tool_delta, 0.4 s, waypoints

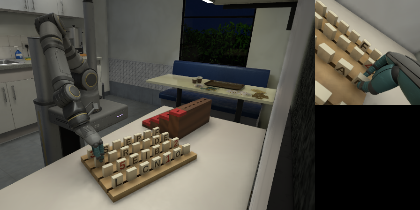R -172 372 553, 13 99 11, 65 0 -76, 4, tips 13 28 105, 13 51 106, 5 37 62. Base. Camera 1274, 1 32 95, 100 -4 0

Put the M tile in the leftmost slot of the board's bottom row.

R504500473500500500497t500501500i500497499m500500500 B500500500
